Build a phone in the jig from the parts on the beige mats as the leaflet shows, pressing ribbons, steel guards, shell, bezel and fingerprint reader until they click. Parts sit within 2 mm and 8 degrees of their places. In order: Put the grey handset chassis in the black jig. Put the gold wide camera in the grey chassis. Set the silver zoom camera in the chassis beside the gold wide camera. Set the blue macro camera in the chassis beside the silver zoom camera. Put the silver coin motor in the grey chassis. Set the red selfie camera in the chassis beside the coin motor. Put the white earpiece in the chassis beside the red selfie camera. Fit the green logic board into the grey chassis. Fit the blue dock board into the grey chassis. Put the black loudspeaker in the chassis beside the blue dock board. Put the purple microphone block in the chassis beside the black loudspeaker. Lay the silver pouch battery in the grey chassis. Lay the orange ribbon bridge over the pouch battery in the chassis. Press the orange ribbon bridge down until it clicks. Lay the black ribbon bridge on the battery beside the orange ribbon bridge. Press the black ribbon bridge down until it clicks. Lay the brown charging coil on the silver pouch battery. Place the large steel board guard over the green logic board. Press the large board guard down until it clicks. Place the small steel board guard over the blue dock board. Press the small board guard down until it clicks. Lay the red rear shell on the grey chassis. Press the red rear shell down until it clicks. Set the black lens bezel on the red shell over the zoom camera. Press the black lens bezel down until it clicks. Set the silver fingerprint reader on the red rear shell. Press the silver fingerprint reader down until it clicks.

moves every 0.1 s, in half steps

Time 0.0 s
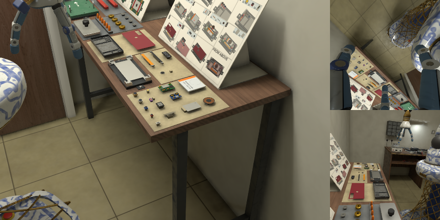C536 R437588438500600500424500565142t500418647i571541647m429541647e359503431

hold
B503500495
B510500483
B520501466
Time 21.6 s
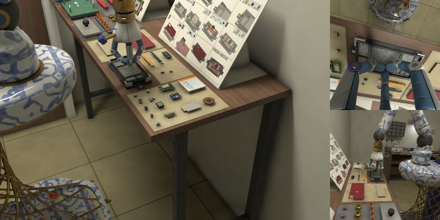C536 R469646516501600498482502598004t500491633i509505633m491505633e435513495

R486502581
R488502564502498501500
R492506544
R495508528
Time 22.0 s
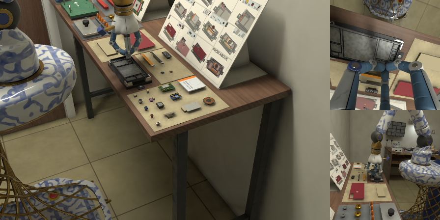C536 R467647530500600499481501598004t500491633i509505633m491505633e434515502

hold
hold
R500500500
hold
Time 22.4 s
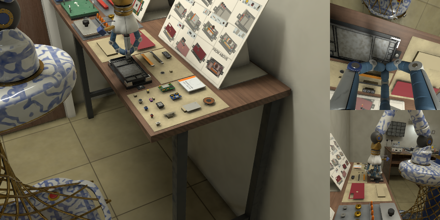C536 R466647532500600499481501598004t500491633i509505633m491505633e434516503

hold
hold
R501504498
R501508498
R500510500i488496491
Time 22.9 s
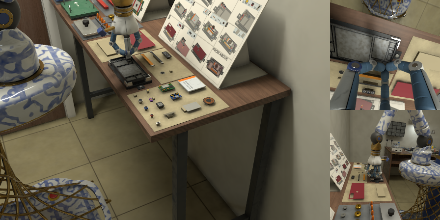C536 R466648532500600499481501598004t500491633i509505633m491505633e435516503

R500508500
hold
hold
hold
Rt500504498i493498496m506497496
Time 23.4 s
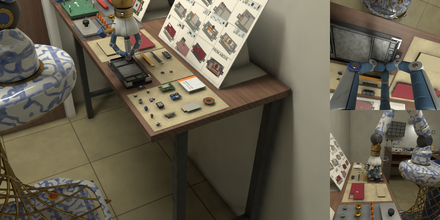C536 R466649532500600499481501598004t500491633i509505633m491505633e436517504

Rt500501500i499500500m501500500
Rt500499500i501500500m499500500
Rt500498500i502501500m498501500
Rt500497500
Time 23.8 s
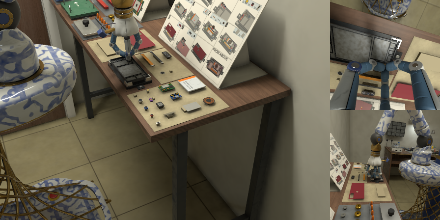C536 R466649532500600499481501598005t500490633i510505633m490506633e436517504

Rt500498500
Rm498501500
hold
R500498500t500495500i504503500m495503500
R500494500t500490500i509506500m492505500
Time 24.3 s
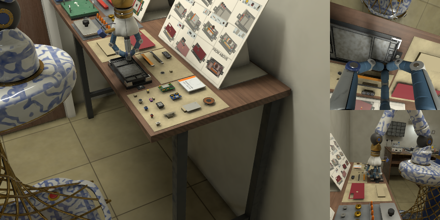C536 R466649532500600499481501598011t500487633i511506633m487507633e436517504

R500492500i508505500m494504500
Ri505503500
hold
hold
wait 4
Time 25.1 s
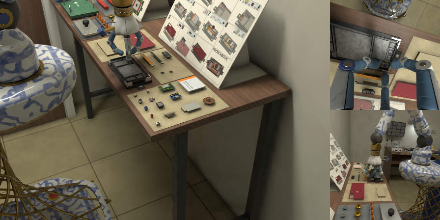C536 R466648532500600499481501598027t500478633i519511633m481511633e435516503

R500490496501504498500
R502482486501508498500
R506482466500510500500
R514486445499512502500t500504500i497498500m503498500
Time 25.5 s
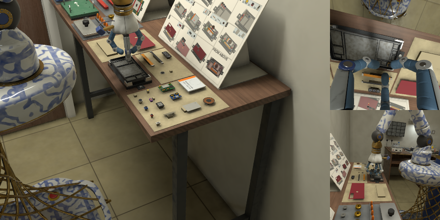C536 R467645527501600500486500599027t500479633i519511633m482511633e433514501

R518490425500514500500t500506500i495497500m504497500
R522494407500516500500m504497500e499488461
R523498395500516500500t500502500m502499500
R525498389497514501500t500501499i497498498m504498498
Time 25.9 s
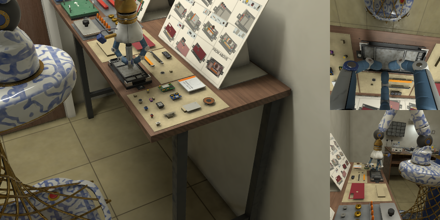C536 R471644510500600500496500600017t500484633i515508633m485508633e434512492

R526500387498514499500t500501500i498499500m502499500
R523502388498514499500t500501499i498499499m502499499
R523502393498514499500t500503498i496497497m504498497
R522504401497514501500t500501500i499499500m501499500
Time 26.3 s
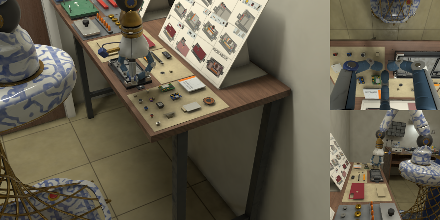C536 R477645484501600500508500600010t500486631i511506631m489506631e436511481

R519508415500516500500t500502499i497498499m503498499
R515512433500514500500t500499501i502501502m498501502
R509518458498512499500
R504520480498510499500
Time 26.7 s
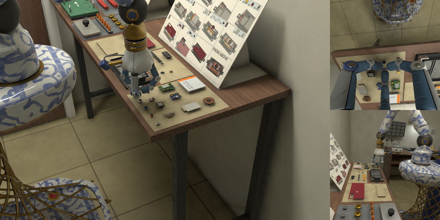C536 R479648472500600500517500599012t500486632i512507632m488507632e440513474

R502514494
R501504498
hold
hold
hold
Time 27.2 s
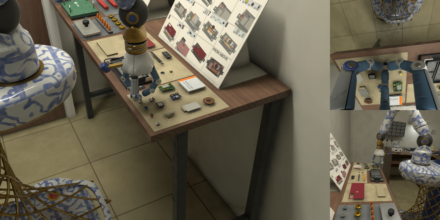C536 R479649472500600499519501598013t500486632i512507632m488507632e442514474

R500504500
R500510500
R500514500
R499514502500498500500
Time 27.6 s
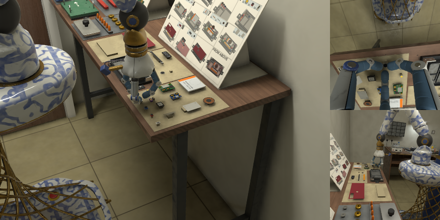C536 R479651472500600499518501598013t500486632i512507632m488507632e443515474

R499510502
R500506500
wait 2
R500500500
hold
Rt500503500i498499500m502499500
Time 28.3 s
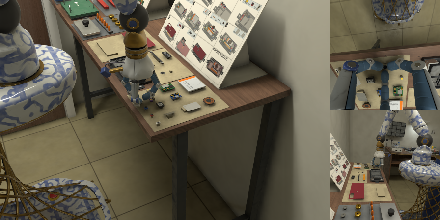C536 R479652472500600499518501598013t500486632i512507632m488507632e445516474

Rt500505500i496498500m504498500
Ri496498500
Rt500504500i496498500m504497500
Rt500504500i496498500m504497500
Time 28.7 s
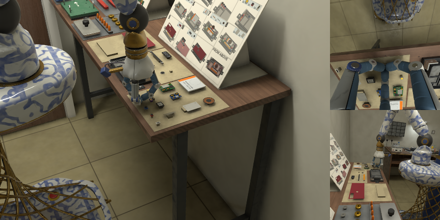C536 R479652472500600499518501598003t500491632i509505633m491505633e445516474

Rt500504500i498499500m502499500
Rt500502500
Rt500502498i495497496m505497496
Rt500505496i491494493m509494493
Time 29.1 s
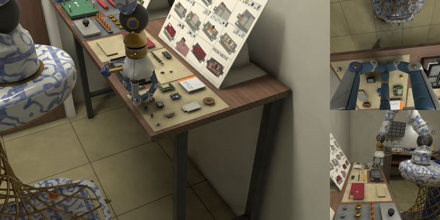C536 R479652472500600499518501598000t500493632i507504633m493504633e445516474

Rt500507494i488493490m512493490
Rt500507495
hold
hold
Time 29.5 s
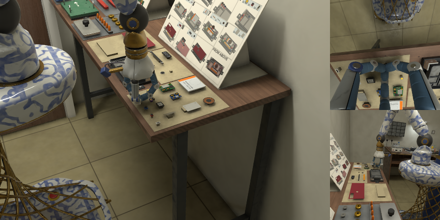C536 R479652472500600499518501598000t500494632i507504632m493503632e445516474

Rt500506496i490495492m510495492
Rt500500498i496498496m504499496
Rt500494500i503502499m497503499
Rt500492501i506503500m495504500
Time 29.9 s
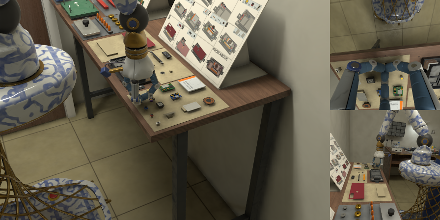C536 R479652472500600499518501598002t500490631i508504631m492504631e445516474

hold
Rt500497501
hold
hold
R500494500
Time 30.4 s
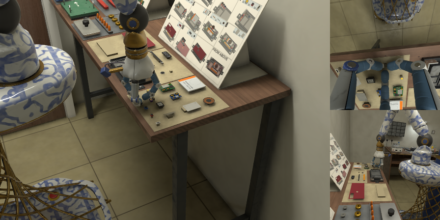C536 R479652472500600499518501598012t500486632i512507632m488507632e445516474

R500486500
R500482500
R499484502
R500490500
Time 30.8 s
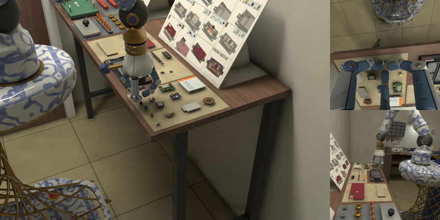C536 R479649472501600499518501598012t500486632i512507632m488507632e442514474

R500496500
hold
hold
hold
R494492498t500495500i505503500m495503500
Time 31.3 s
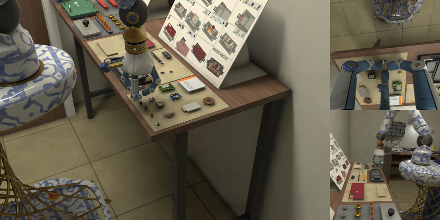C536 R479649472500600499518501598013t500485632i513507632m488507632e442514474

R488482493t500489500i510506500m490506500
R482472490t500487500i511507500m489507500
R479468489
R484474491t500496500
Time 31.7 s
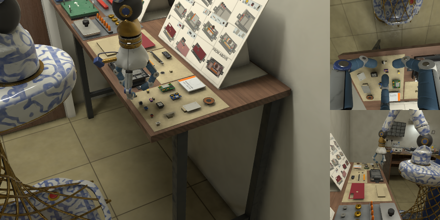C536 R476643470501600499518500598038t500472632i523514632m477514632e436510473

R487482495
R494490498499498502500
Rm499500500
hold
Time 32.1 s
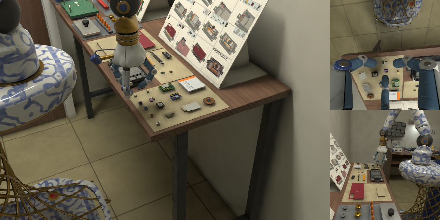C536 R475641470500600499517501599040t500472633i524514632m476514632e433509472

hold
hold
R502490501503500499500
R507486503504498500500
R518500508504496500500
